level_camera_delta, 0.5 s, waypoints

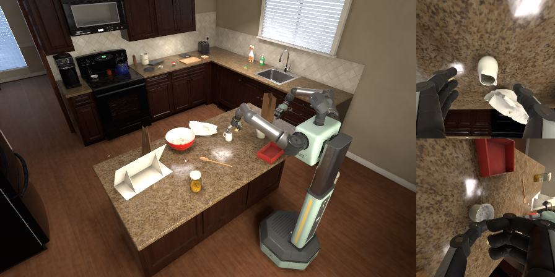R 653 1189 1969, -53 72 -45, -55 -69 -46, 0, tips 0 -1 145, 23 11 108, 0 11 108, -23 11 108. L 226 1243 1846, -17 94 30, -88 -1 -48, 99, tips 0 59 145, 23 -57 147, 0 -58 147, -23 -57 147. Base. Camera 2303, 0 59 81, 100 0 0

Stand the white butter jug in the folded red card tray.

R499501501500500500500t500500500i500500500m500500500r500500500 L472607537500494500501t500500500i500499499m500501500r500500500 B500500500
